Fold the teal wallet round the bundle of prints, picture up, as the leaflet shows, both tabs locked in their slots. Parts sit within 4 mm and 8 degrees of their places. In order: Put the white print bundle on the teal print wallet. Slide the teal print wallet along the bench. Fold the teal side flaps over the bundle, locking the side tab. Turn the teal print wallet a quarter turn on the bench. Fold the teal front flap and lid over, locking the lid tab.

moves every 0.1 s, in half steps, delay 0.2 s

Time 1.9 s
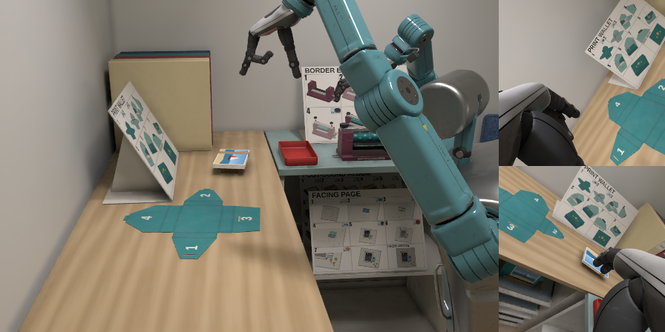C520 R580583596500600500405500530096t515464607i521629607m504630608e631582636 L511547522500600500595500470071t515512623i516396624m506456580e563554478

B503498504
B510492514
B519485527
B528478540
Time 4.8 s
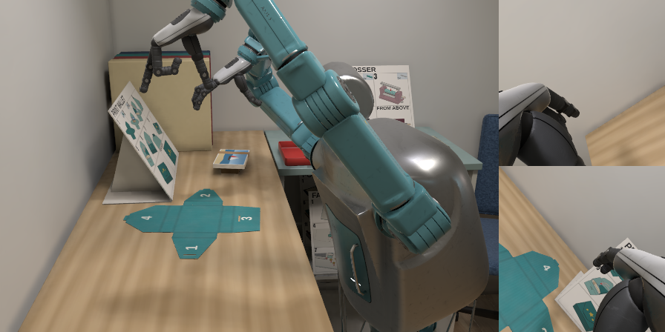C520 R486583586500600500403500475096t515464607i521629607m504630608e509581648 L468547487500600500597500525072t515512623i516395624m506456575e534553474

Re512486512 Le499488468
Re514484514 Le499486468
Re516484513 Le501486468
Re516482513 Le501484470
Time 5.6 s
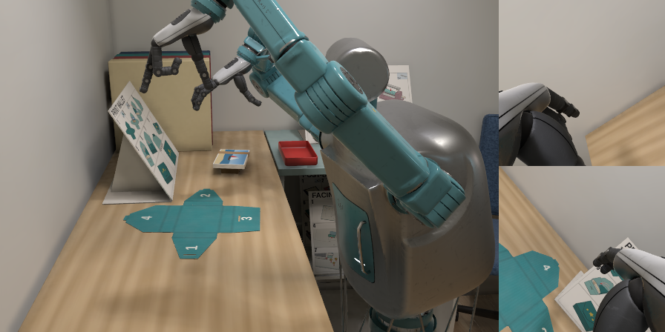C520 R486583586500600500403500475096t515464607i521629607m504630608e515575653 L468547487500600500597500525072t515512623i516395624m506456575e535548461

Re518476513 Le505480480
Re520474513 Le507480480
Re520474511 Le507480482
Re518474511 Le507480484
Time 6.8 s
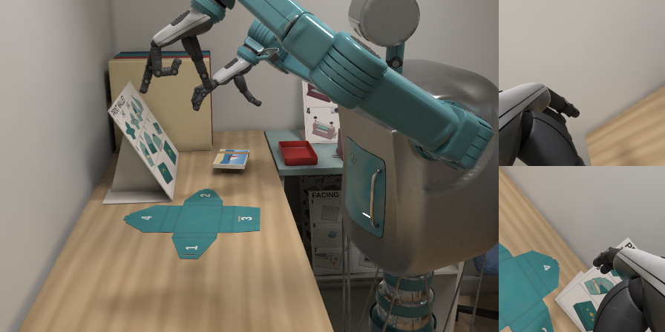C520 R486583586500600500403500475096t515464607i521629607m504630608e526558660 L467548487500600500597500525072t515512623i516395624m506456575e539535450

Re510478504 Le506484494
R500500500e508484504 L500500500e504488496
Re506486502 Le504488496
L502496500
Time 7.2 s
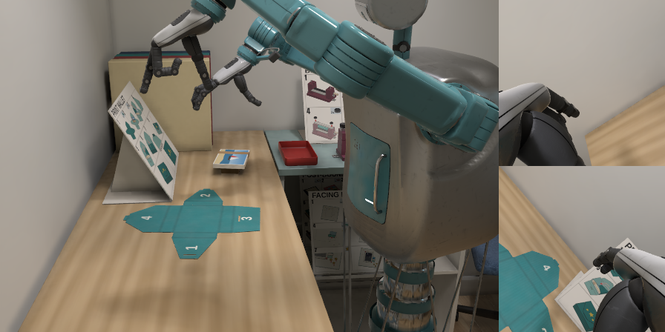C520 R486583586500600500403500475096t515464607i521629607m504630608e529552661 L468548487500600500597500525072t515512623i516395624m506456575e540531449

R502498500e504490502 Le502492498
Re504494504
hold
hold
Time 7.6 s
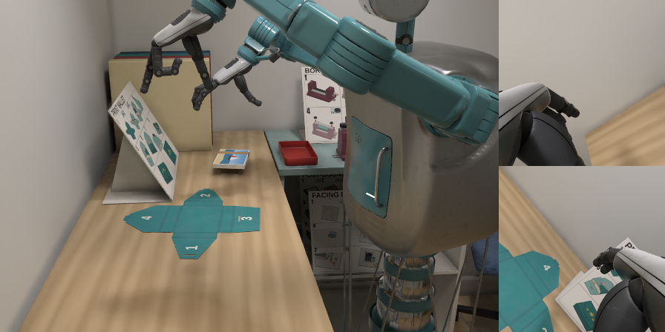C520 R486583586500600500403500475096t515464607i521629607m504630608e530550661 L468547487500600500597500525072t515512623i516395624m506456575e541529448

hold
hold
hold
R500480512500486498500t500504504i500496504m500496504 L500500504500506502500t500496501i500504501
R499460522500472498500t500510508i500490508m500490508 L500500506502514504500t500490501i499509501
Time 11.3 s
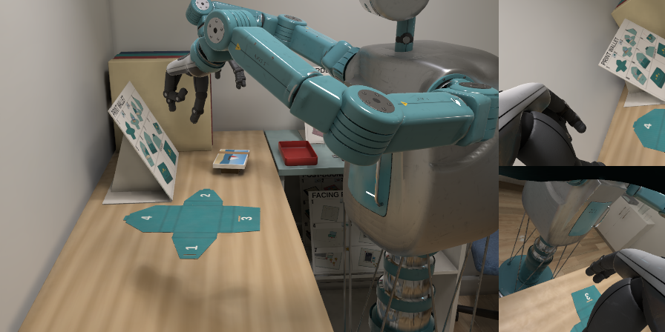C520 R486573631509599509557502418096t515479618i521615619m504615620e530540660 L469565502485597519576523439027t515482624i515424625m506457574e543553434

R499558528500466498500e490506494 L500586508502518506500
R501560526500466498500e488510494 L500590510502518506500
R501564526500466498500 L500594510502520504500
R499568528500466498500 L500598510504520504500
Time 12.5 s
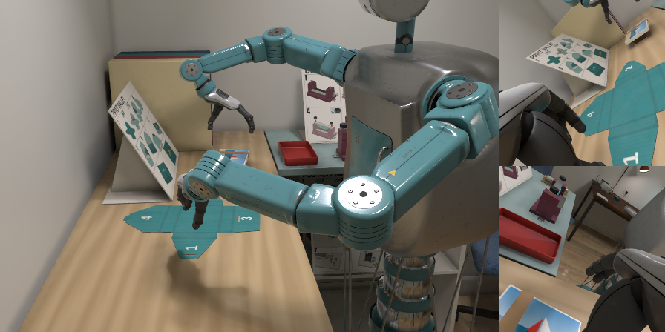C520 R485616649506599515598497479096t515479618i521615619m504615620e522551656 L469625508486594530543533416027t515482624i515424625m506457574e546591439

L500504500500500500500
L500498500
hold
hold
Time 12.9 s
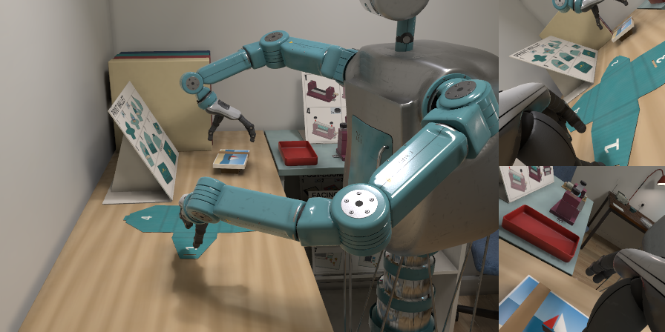C520 R485622651506599515599496489096t515479618i521615619m504615620e521553656 L469634509486594531538534414027t515482624i515424625m506457574e547594443

R504538502
R508572504e496534498
R506572504e496532496
R504552504
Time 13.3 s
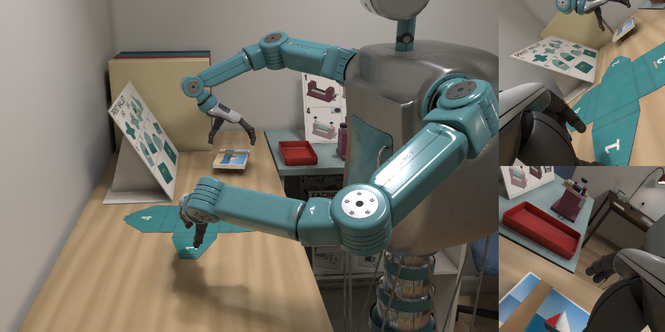C520 R486628651506599515599496489096t515479618i521615619m504615620e521554655 L469634509486594531538534414027t515482624i515424625m506457574e547594443

R502534504
R502522504
R500512502
hold
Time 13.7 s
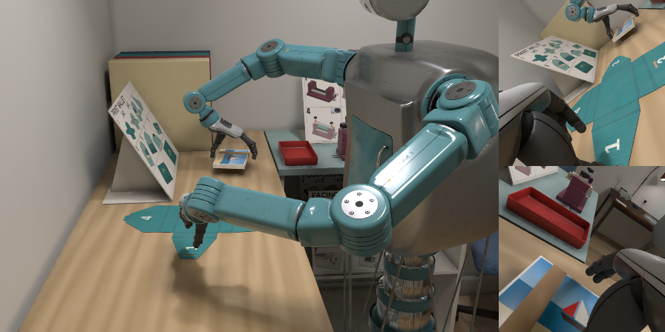C520 R487638652506599515599496489096t515479618i521615619m504615620e519560654 L469634509486594531538534414027t515482624i515424625m506457574e547594443

hold
Rt500504502i500496502m500497502
Rt500506503i500494503m500495503
Rt500506503i500494503m500495503
Rt500505503i500495503m500495503
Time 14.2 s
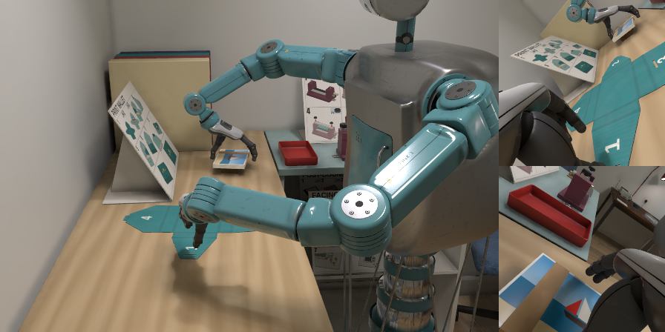C520 R487639652506599515599496489096t515479618i521614620m504615621e519560654 L469634509486594531538534414027t515482624i515424625m506457574e547594443

Rt500504502i500496502m500495502
Rt500499499i500495502m500495502
Ri500495502m500495501
Ri500497501m500496500
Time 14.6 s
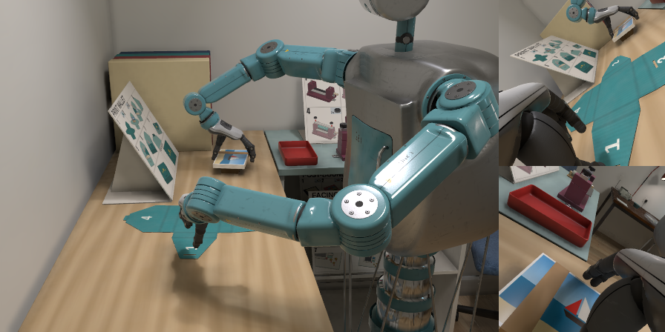C520 R487639652506599515599496489096t515484622i521608623m504608624e519560654 L469634509486594531538534414027t515482624i515424625m506457574e547594443

Rm500495500
Ri500494501m500495500
Ri500493500m500494500
Ri500494500m500495500
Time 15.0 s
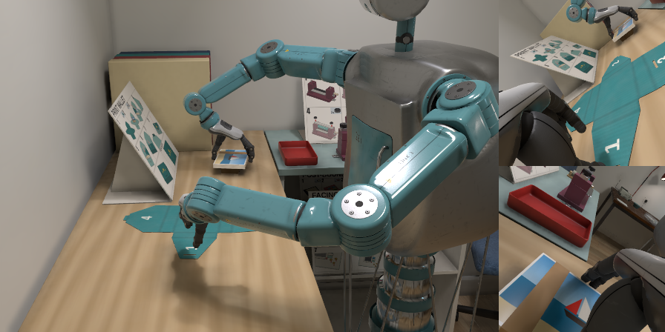C520 R487639652506599515599496489096t515483620i521603625m504603625e519560654 L469634509486594531538534414027t515482624i515424625m506457574e547594443

Ri500501500m500495500
Rm500495500
Rt500502501i500496501m500499501
Rt500510503i500489501m500497500
Rt500519504i500484501m500494500
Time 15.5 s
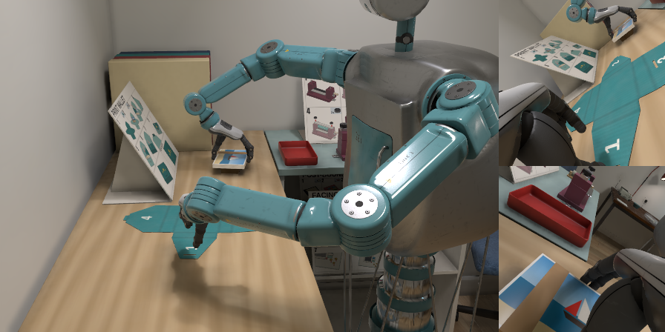C520 R487639652506599515599496489096t515483620i521599625m504596625e519560654 L469634509486594531538534414027t515482624i515424625m506457574e547594443

Rt500520504i500485501m500492500
Rm500491500
Rt499516503i500483501m500490500
hold
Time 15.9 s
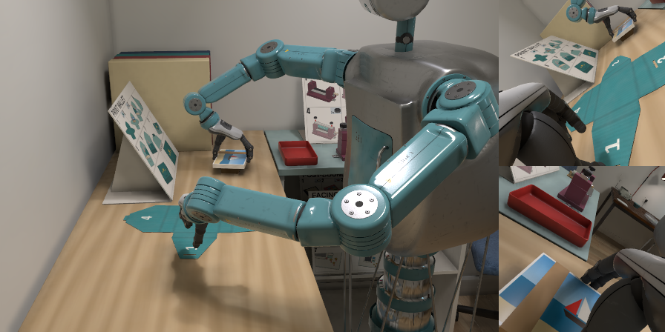C520 R487639652505599515599496489095t516487622i521596625m504597625e519560654 L469634509486594531538534414027t515482624i515424625m506457574e547594443

R502498500
R500492500
R500484500
R500476500
R500466500
R500456500
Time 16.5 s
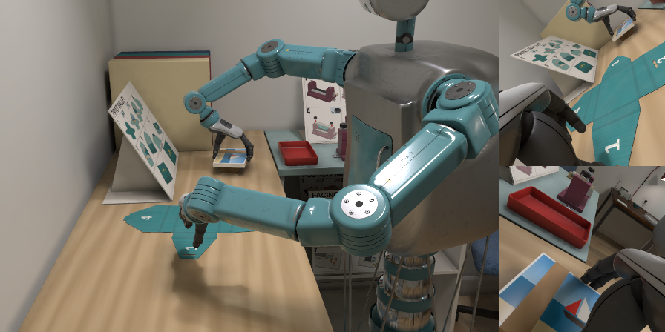C520 R487637652506599515599496489095t516486622i521596625m504597625e520560655 L469634509486594531538534414027t515482624i515424625m506457574e547594443

R500446500
R500444500
R500464500500500500500
Rt498516502i499483501
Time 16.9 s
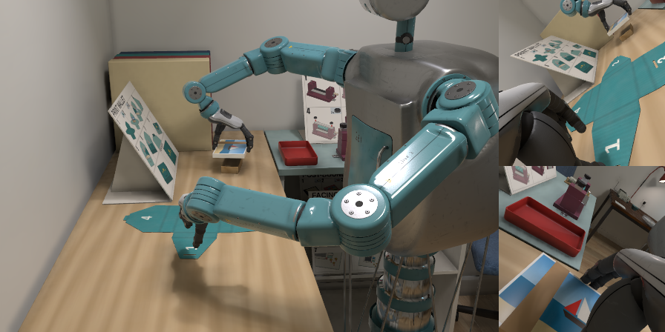C520 R487628652506599515599496489095t516486622i521596625m504597625e522557657 L469634509486594531538534414027t515482624i515424625m506457574e547594443

R500498500
hold
hold
hold
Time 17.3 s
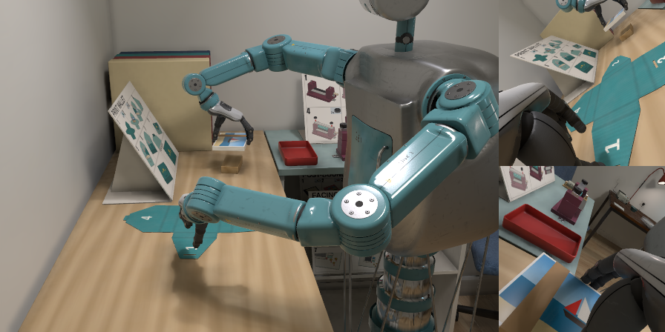C520 R487624652506599515599496489095t516487622i521596625m504597625e523556657 L469634509486594531538534414027t515482624i515424625m506457574e547594443

R495462482500516500500t498513502i500481501m501489500
R491424466500530500500
R491412458500536500500e498466496
R493418460500538500500e496454490 Le500498500
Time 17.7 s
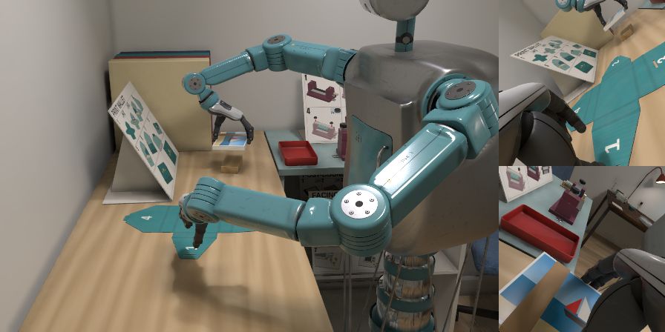C520 R487621651506599515599496485095t516488623i521597625m504598625e523555657 L469634509486594531538534414027t515482624i515424625m506457574e547594443

R491422460500538500500e496452488
R491428460500538500500e498460490
R491432460500536500500e500468492
R493436460500536500500
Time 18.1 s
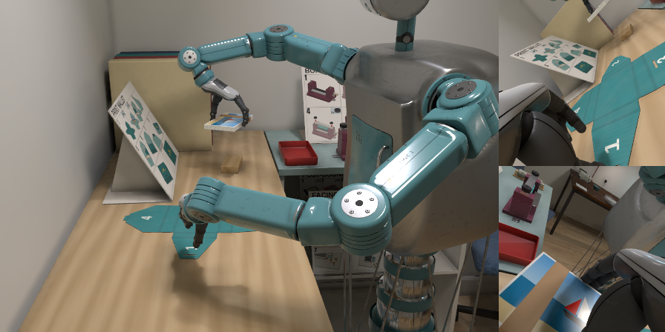C520 R485603643510599513591497458095t515487622i521596625m505597625e523547656 L469634509486594531538534414027t515482624i515424625m506457574e547594443

R491442460500538500500
R491446460500538500500
R491452460500538498500
R493456460500536500500
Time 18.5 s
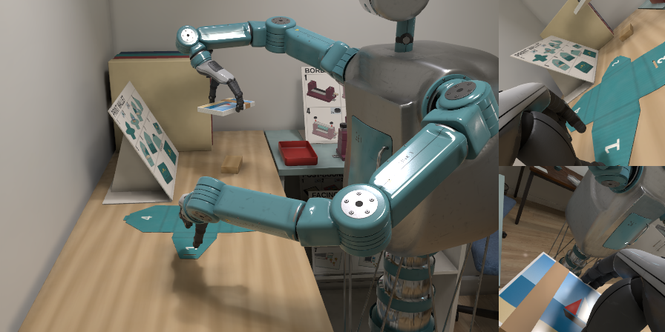C520 R483590634512599510576497435095t515487622i522596625m505597625e523542655 L469634509486594531538534414027t515482624i515424625m506457574e547594442

R493460460500536500500e506502506
R493462462500538500500e506506508
R491468462500538500500t499513502
R491472460500538500500
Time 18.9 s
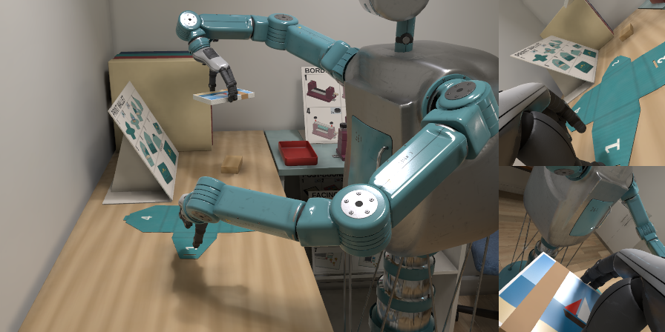C520 R481580625515599507556497417095t515487622i521596625m505597625e524540655 L469634509486594531538534414027t515482624i515424625m506457574e547594442

R491476460500538500500
R493480462500536500500
R493484462498536500500
R493486460498538500500
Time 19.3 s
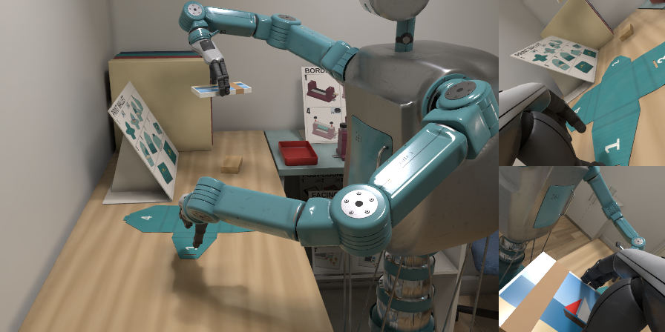C520 R479574617516599503530498405095t515487622i522596625m505597625e526540657 L469634509486594531538534414027t515482624i515424625m506457574e547594442

R491490460500538502500
R493494460500536502500
R493500460500536500500
R493504462500538500500
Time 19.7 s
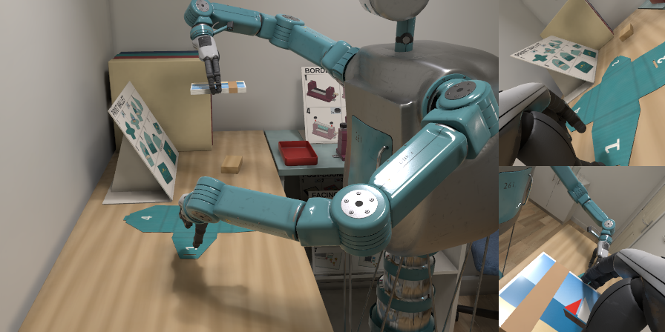C520 R477571608516599498503498400095t515487622i522596625m505597625e529541659 L469634509486594531538534414027t515482624i515424625m506457574e547594442

R493510462500538500500
R493514460500538500500
R491520460500538500500
R491526460500536502500t499512502i499481501m499489500
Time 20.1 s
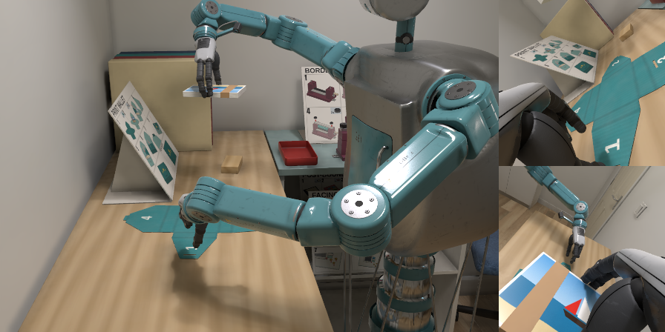C520 R476572600515599495476499403095t515487622i522596625m505597625e531542661 L469634509486594531538534414027t515482624i515424625m506457574e547594442

R493532462500536502500
R495534462498538500500
R493540460498538500500
R493546460500536500500
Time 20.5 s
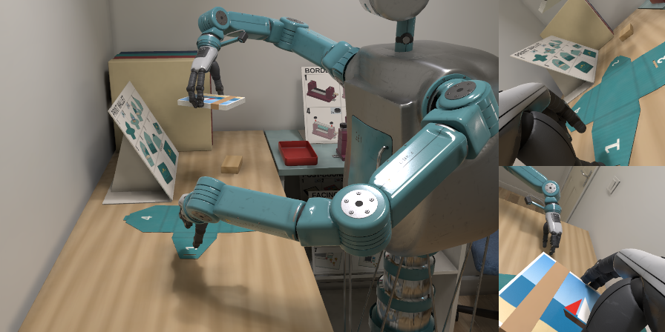C520 R474578591513599491451499413095t515487622i521596625m504597625e532543661 L469634509486594531538534414027t515482624i515424625m506457574e547594442

R493552460502536500500e486510494
R493558460500538500500e480510489
R493562460500538502500e475506485
R493566460500538502500e469504479
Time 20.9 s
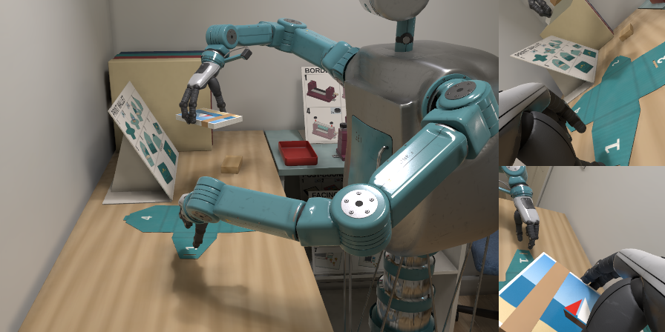C520 R472588582510599488429499430095t515486622i521596625m504597625e530544661 L469634509486594531538534414027t515482624i515424625m506457574e547594442

R493572460500538500500e461510473
R493578460500538500500e453512464
R493582460500538502500e446514454
R493584460502538502500e442518444 Le498500500
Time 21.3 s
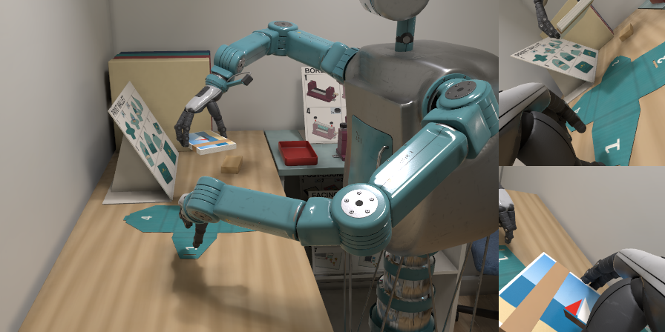C520 R470602574506599486412499452095t515486622i521596625m504597625e523545656 L469634509486594531538534414027t515482624i515424625m506457574e547594443

R493590460502538500500e440530438
R491594460500538500500e439538426
R491600460500538502500e443550422
R493596464500536502500e453556424
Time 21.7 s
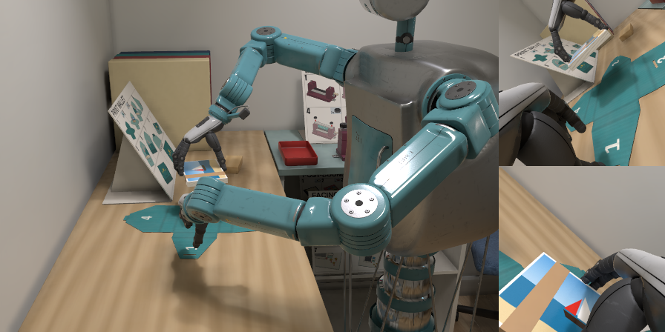C520 R468620565502599485402499478095t515486622i521596625m504597625e511550645 L469634509486594531538534414027t515482624i515424625m506457574e547594442

R495562478500522502500
R498522492
R500502500502502500500
hold
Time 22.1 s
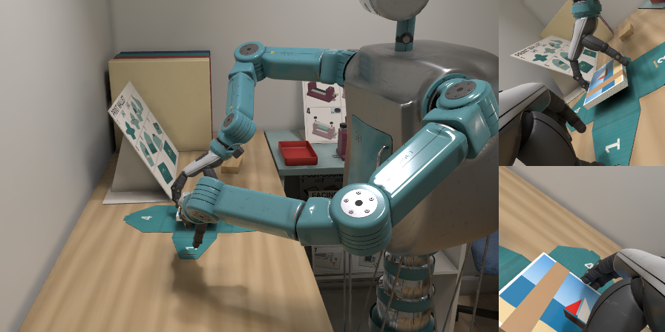C520 R467638558498599485400498501095t515486622i521596625m504597625e502559631 L469634509486594531538534414027t515482624i515424625m506457574e547594443

R498498500500500500500
hold
R500500502
R498512504
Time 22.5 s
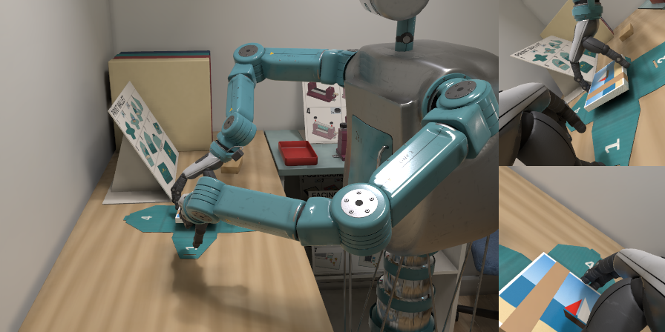C520 R467639558498599486400498501095t515486622i521596625m504597625e502560630 L469634509486594531538534414027t515482624i515424625m506457574e547594443

R496522506502500500500
R496522506
R500518502
R500512500
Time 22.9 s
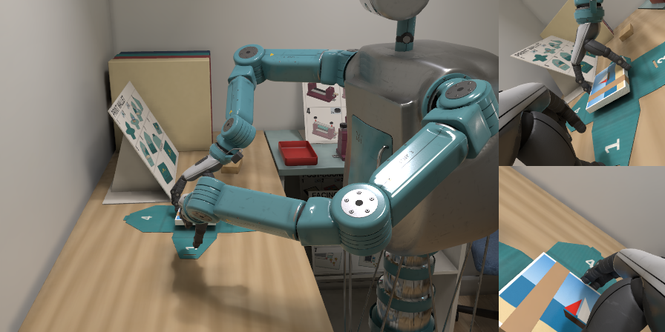C520 R466641559498599486400498501095t515486622i521596625m504597625e502561630 L469634509486594531538534414027t515482624i515424625m506457574e547594443

R500506500
hold
R500500500
hold
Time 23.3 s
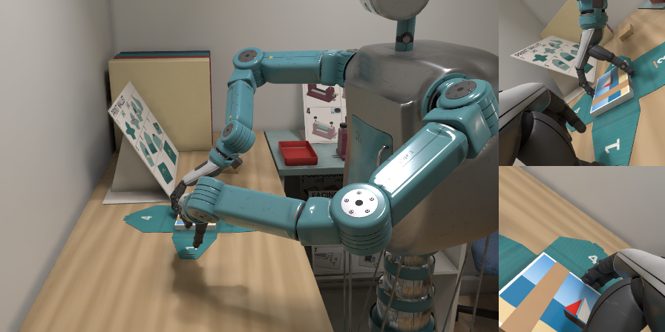C520 R466644559498599486400498501095t515486622i521596625m504597625e502563630 L469634509486594531538534414027t515482624i515424625m506457574e547594443

hold
R500500500t499508502i500486501m501493500
Rt500503501i500495501m500497500
Rt500499500i500501500m500501500
Ri500502500m500502500
Rt501500500i500503500m500503500
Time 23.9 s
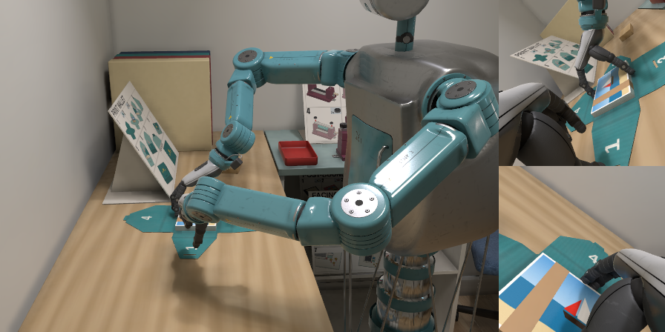C520 R466644559498599486400498501096t515484622i521596625m504596625e502563630 L469634509486594531538534414027t515482624i515424625m506457574e547594443

Rt500499500i500503500m500503500
Rt500497499i500503500m500507500
Rt500495497i500511497m500511498
Rt500494496i500515494m500514495
Rt500496497i500512494
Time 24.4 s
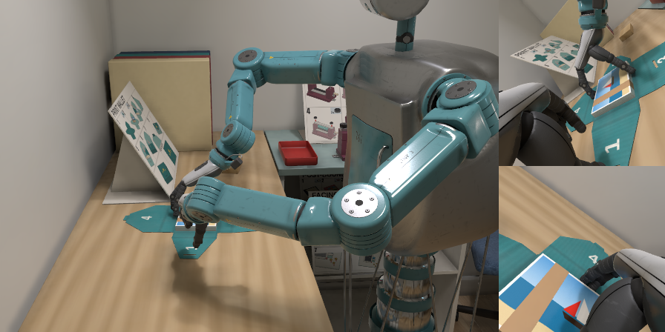C520 R466644559498599486400498501096t515482621i521600625m504601626e502563630 L469634509486594531538534414027t515482624i515424625m506457574e547594443

Rt501498498
Rt502500500
Rt501501500
Rt500501500
